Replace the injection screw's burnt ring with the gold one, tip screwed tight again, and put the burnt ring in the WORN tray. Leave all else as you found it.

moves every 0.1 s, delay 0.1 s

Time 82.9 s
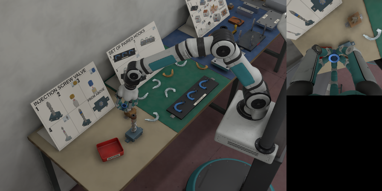C546 R472828546474597502578522442025t500479645i519494646m512516646r488517646l480493645e580723538

R483542511500504508500
R486546509499503499500
R489543506498503490500
R493537504498502484500
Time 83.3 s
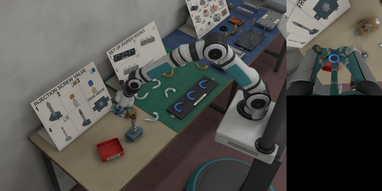C546 R464845550464593504572531438025t500480646i519494646m512516645r488517646l480493645e571730540

R496534503498502482500
R498535502498502482500
R498537502498501484500
R499534501499501488500
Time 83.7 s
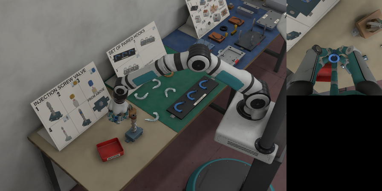C546 R462861552489599501575509435025t500480646i519494646m512516645r488517646l480493645e557748542

R501526501i490502495r505491495l509504495
R501515500500500499500
hold
hold
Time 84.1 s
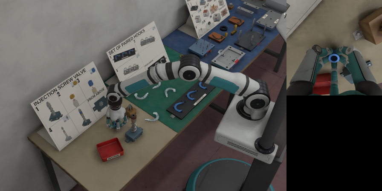C546 R462874552500600500575500434025t500479646i519494646m512516645r488517645l480494645e550760542

hold
R502499500
hold
hold
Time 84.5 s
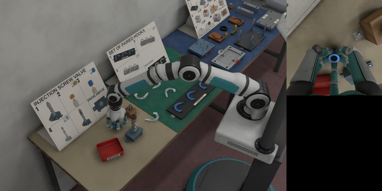C546 R462874552500600500575500434025t500479646i519494646m512516645r488517646l480494645e550761542

Rt500504498i495501498m497496498r502496498l505502498
Rt500501500i499500500m500499500r500499500l501500500
Rt500499500i501500500m500501500r500501500l499500500
Rt500499500m500501500
Rt500499499i501500499m500501499r499501499l499500499
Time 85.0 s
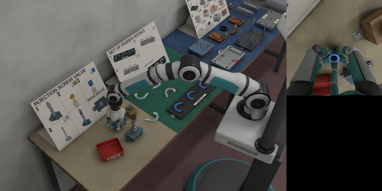C546 R462874552500600500575500434027t500478646i521494646m512517646r487518646l479493646e550760542

Rt500499500i501499500m501501500
Rt500496500i504498500m503503500r497503500l496499500
hold
Rt500497500m502503500
Rt500498501i502499501r499502501l498499501
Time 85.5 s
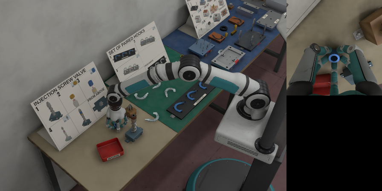C546 R462874552500600500575500434035t500474646i524492646m515520646r485521646l476492645e550761542

R501494500m501502501
R501487500i502500501
R502475501500500503500t500499500i501500500
R503464501500501508500l499500500
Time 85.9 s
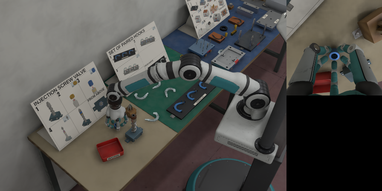C546 R461870552499600500575501434038t500473647i526492647m516522647r484522646l474492646e551759542

R505458501501501512500
R508461502502501515500
R509464503502502517500
R511465503501502518500
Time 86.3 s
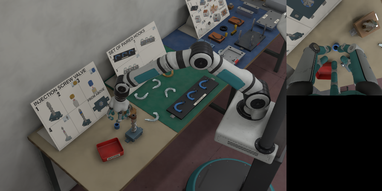C546 R463854552480598503573517433039t500472647i526492647m516522647r484522647l473492646e561742541

R515463503501502516500
R520459504501503513500
R524459503500503505500
R527463499498503494500
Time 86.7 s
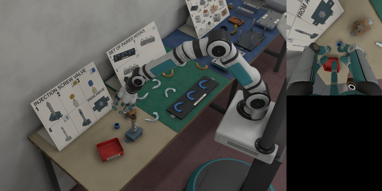C546 R471835554460591505564532430039t500472647i526492647m516522647r484522647l473492646e581722540

R527471493497502485500
R526481486498499482500
R522492479498497481500
R517501473498496481500
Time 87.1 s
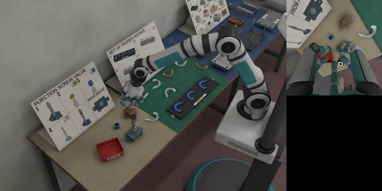C546 R481827550478598503569517430039t500472647i526492647m516522647r484522647l473492646e585719539

R512510473498496484500
R507517477499497488500
R504520485499498493500
R502519493
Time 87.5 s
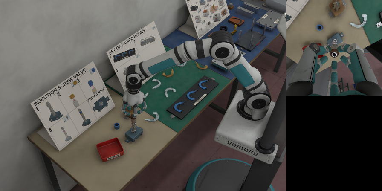C546 R485832539499600500574501433039t500472647i526492647m516522647r484522647l473492646e579724536

R502513499500499499500
hold
R501500500500500500500
hold
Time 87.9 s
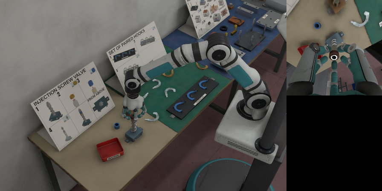C546 R485837538500600500575500433039t500472647i526492647m516522647r484522647l473492646e575726535

hold
R501500501t500504500i497501500m498497500r502497500l503501500
Rt500505500i495501500m497496500r503496500l504501500
R502500501t500505500m497496500r503496500
R502498500t500505500i495502500m497495500r503496500l504501500
R501489500t500504500i495502500r502496500l504501500
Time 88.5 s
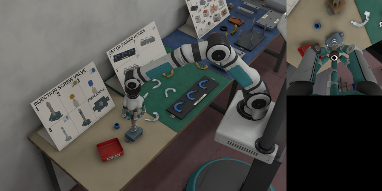C546 R485838538500600500575500433031t500477647i523492647m514519647r486519647l476492646e575726535

R500480499500500501500r502497500l504501500
R496476495500499504500i498501498m498497498r502497498l501500499
R490478490500499508500t500506497i494502496m495493496r505493496l505502497
R483488485500498513500t500509495i489503494m492490493r508490493l510503495
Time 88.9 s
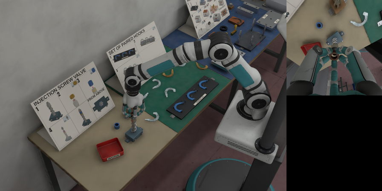C546 R484830537496600500575503434027t500478647i520494647m512517647r487517647l479493646e579723534

R478499481500497517500t500510495m492490494r508490494l510504495
R477508480499498518500m492490494r508490493l510503495
R477512479499498519500
R475519478499498518500
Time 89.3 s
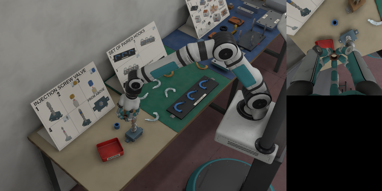C546 R473831528473596499574521436025t500480647i518494646m512516646r488517646l480494646e580722531

R473525477498498514500
R473530478499499502500
R475531480500499490500
R479530483500499483500
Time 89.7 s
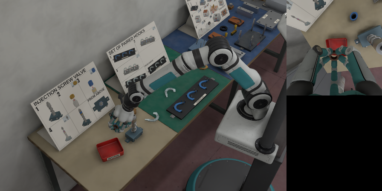C546 R461842518463593497573527438024t500480647i518494646m512516646r488517646l480494646e569733528

R484529488501500482500
R488529491501500483500
R491530493501500484500
R495527496501500488500
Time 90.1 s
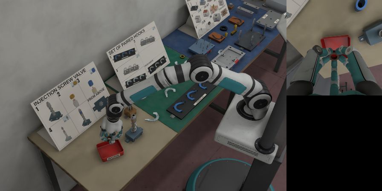C546 R455854514486599498578510438024t500480647i518494646m512516646r488517646l480494646e556749525

R499521498501500492500
R501510500
hold
hold
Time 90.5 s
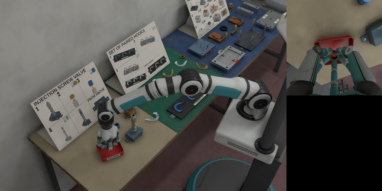C546 R454863512500600500579500439024t500480647i518494646m512516646r488517646l480494646e549764524

R501504501
R501511501t500509495i491504495m491491494l510501495
R501517500
R501518500500501500500
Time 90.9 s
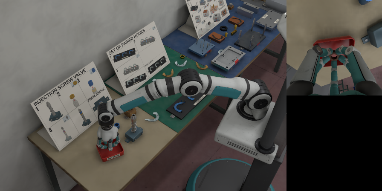C546 R454866512500600500579500438024t500480647i518494646m512516646r488517646l480494646e549766524

R502516500
R502512501500500500500
R501506501
hold
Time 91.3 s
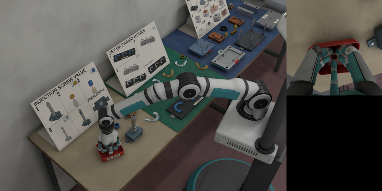C546 R454873512500600500578500438025t500480646i519494646m511516646r488516646l480493645e547770524

Rm492491494l509503496
R502498500
Rt500507497i493502497m494493496r506492496l507502497
Rt500502499i498501499m498498499r502497499l503500499
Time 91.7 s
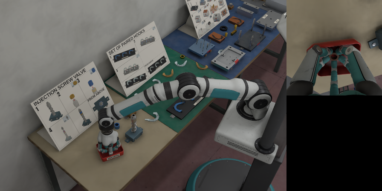C546 R454874512500600500578500438025t500480646i518494646m511516646r488517646l480493646e547771524

Rt500499500i501500500m500501500r500501500l500499500
hold
Rt500499500i501500500m500501500r500501500l499500500
Rm500501500
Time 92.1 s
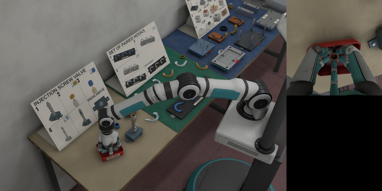C546 R454874512500600500578500438028t500478647i520494646m512518647r487518647l479493646e547770524

Rt500498499i502499499m501502499r499502499l498499499
Rt500497499
Ri502499500r498502499
Rr498503500l500500501
